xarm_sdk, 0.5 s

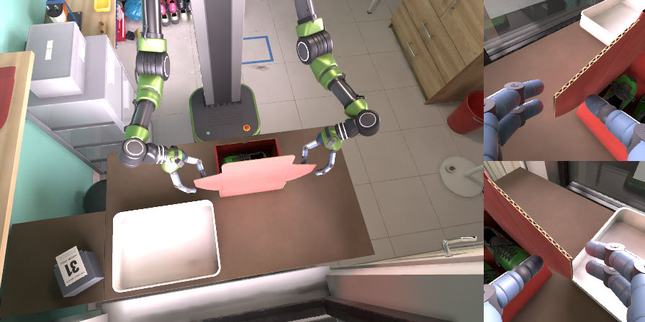R 752 -187 231, 56 55 -61, 70 -72 0, 44, tips 0 -31 146, 12 30 146, -12 30 146. L 757 228 232, 55 -56 -61, -71 -70 0, 43, tips 0 31 145, 12 -29 147, -12 -29 147. Base. Camera 1071 -113 1171, -37 9 -93, 17 99 3
right.set_servo_cartesian([751.6, -186.5, 231.0, -179.7, -52.1, 43.9])
right.set_gripper_position(294)
right.move_thumb(0.0, -31.0, 145.6)
right.move_index(11.5, 29.8, 146.4)
right.move_middle(-11.5, 29.6, 146.4)
left.set_servo_cartesian([756.9, 228.2, 232.0, 179.9, -52.1, -45.2])
left.set_gripper_position(291)
left.move_thumb(0.0, 30.8, 145.1)
left.move_index(11.5, -29.4, 146.5)
left.move_middle(-11.5, -29.4, 146.5)
base.move(0.0, 0.0, 0.0)

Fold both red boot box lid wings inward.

right.set_servo_cartesian([752.7, -184.4, 231.3, -179.7, -52.0, 44.1])
right.set_gripper_position(296)
right.move_thumb(0.0, -31.5, 145.2)
right.move_index(11.5, 29.9, 146.3)
right.move_middle(-11.5, 29.1, 145.6)
left.set_servo_cartesian([757.6, 225.7, 231.9, 180.0, -51.8, -45.5])
left.set_gripper_position(293)
left.move_thumb(0.0, 31.1, 145.2)
left.move_index(11.5, -29.7, 146.6)
left.move_middle(-11.5, -29.7, 146.6)
base.move(0.1, 0.1, 0.0)
